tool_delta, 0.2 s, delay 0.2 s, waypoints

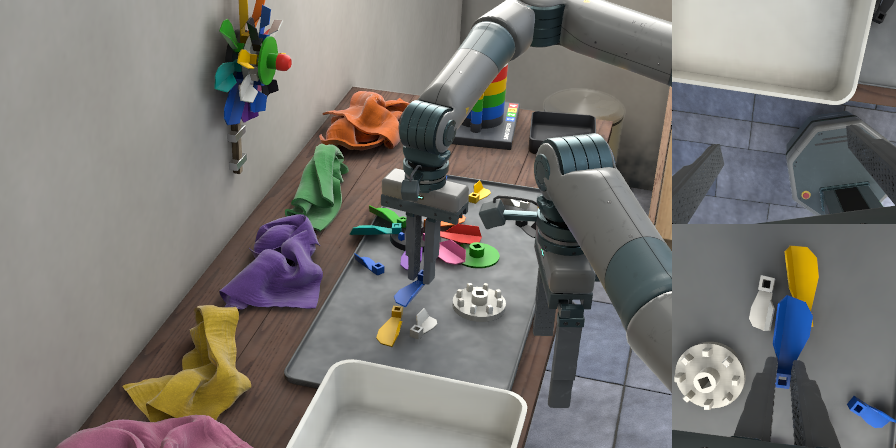R 138 983 1515, 0 100 0, -88 0 48, 15. L 258 821 1073, 0 100 0, 3 0 100, 128. Camera 1048, 0 51 86, 100 0 0

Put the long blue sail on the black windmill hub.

R436564502499500530485 L500499500500500500500
